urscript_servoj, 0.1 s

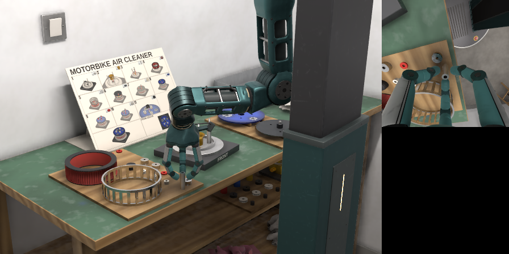R joints -61 -14 107 -39 -105 -79, 235 137 858, 0 -1 -100, -67 74 -1, 25, tips 0 -21 152, 18 10 152, -18 10 153. Torso joints 811. Base. Camera -730 1197 1541, 62 -70 -36, -75 -66 0
servoj([-1.0594, -0.2361, 1.8757, -0.6877, -1.8298, -1.3701])
rq_move(212)
set_thumb([0.000, -0.021, 0.152])
set_index([0.018, 0.010, 0.152])
set_middle([-0.018, 0.010, 0.153])
set_torso([0.811])
set_base([0.000, 0.000, 0.0000])

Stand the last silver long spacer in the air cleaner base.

rq_move(227)
set_thumb([0.000, -0.017, 0.152])
set_index([0.014, 0.007, 0.153])
set_middle([-0.013, 0.007, 0.153])
